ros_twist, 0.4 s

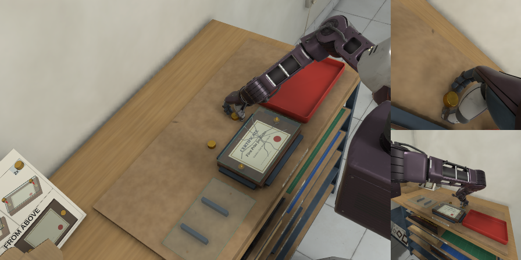R 573 -220 33, 0 0 -100, 99 -17 0, 43, tips 12 11 105, 20 67 105, 6 67 105, -8 34 55, -18 33 50. Base. Camera 11 494 1089, 47 -43 -77, -79 -59 -15

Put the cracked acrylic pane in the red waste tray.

twist: {linear: {x: -0.006, y: 0.003, z: 0.137}, angular: {x: 0.00, y: 0.00, z: -0.07}}
gripper: {position: 0.043}
thumb: {thumb_x: 0.000, thumb_y: 0.000, thumb_z: 0.000}
index: {index_x: 0.000, index_y: 0.000, index_z: 0.000}
middle: {middle_x: 0.000, middle_y: 0.000, middle_z: 0.000}
ring: {ring_x: 0.000, ring_y: 0.000, ring_z: 0.002}
little: {little_x: 0.000, little_y: 0.000, little_z: 0.000}
cmd_vel: {linear: {x: 0.000, y: 0.000}, angular: {z: 0.000}}
